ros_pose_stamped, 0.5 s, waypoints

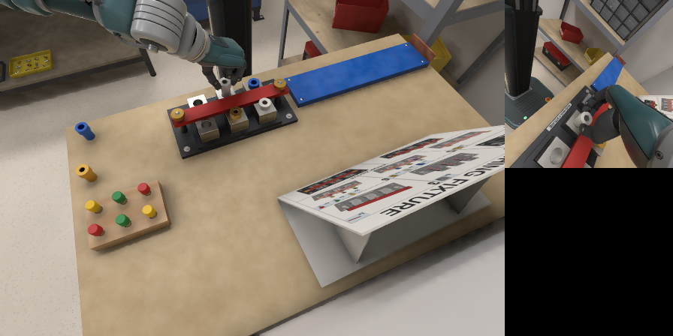R 313 -150 945, -3 1 -100, -21 98 1, 20, tips 15 28 124, 24 63 125, 7 63 125, -10 43 56, -22 42 51. Base. Camera 757 -259 1386, -43 17 -89, 37 93 0
pose: {position: {x: 0.3131, y: -0.1503, z: 0.9446}, orientation: {x: 0.107, y: -0.994, z: -0.004, w: 0.013}}
gripper: {position: 0.0199}
thumb: {thumb_x: 0.0150, thumb_y: 0.0281, thumb_z: 0.1241}
index: {index_x: 0.0241, index_y: 0.0629, index_z: 0.1252}
middle: {middle_x: 0.0066, middle_y: 0.0631, middle_z: 0.1250}
ring: {ring_x: -0.0098, ring_y: 0.0427, ring_z: 0.0558}
little: {little_x: -0.0219, little_y: 0.0417, little_z: 0.0509}
base: {forward: 0.0000, left: 0.0000, turn_left: 0.000}

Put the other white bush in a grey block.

pose: {position: {x: 0.3138, y: -0.1504, z: 0.9355}, orientation: {x: 0.107, y: -0.994, z: -0.004, w: 0.012}}
gripper: {position: 0.0055}
thumb: {thumb_x: 0.0170, thumb_y: 0.0450, thumb_z: 0.1192}
index: {index_x: 0.0224, index_y: 0.0559, index_z: 0.1227}
middle: {middle_x: 0.0063, middle_y: 0.0560, middle_z: 0.1227}
ring: {ring_x: -0.0099, ring_y: 0.0430, ring_z: 0.0557}
little: {little_x: -0.0215, little_y: 0.0415, little_z: 0.0512}
base: {forward: 0.0001, left: 0.0000, turn_left: 0.000}
